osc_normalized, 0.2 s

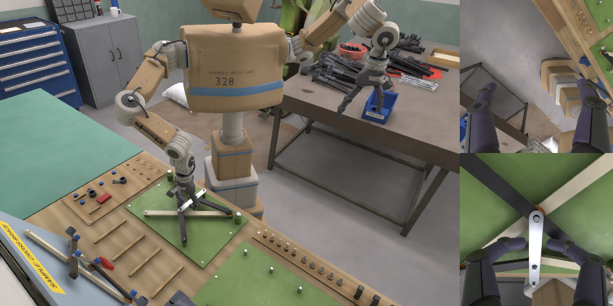R 364 -271 39, -2 0 -100, -79 -62 1, 29, tips 0 -23 130, 0 22 131. L 446 309 445, 0 0 -100, 0 -100 0, 126, tips 0 75 146, 0 -74 147. Base. Camera 1147 -311 900, -76 20 -61, 24 97 3

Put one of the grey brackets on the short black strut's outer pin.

[0.002, 0.003, 0.086, 0.000, 0.000, 0.000, 0.54, 0.000, 0.000, 0.000, 0.000, 0.000, 0.000, 0.000, 0.000, 0.000, 0.000, 0.000, 0.000, -1.00, 0.000, 0.000, 0.000, 0.000, 0.000, 0.000, 0.000, 0.000, 0.000]
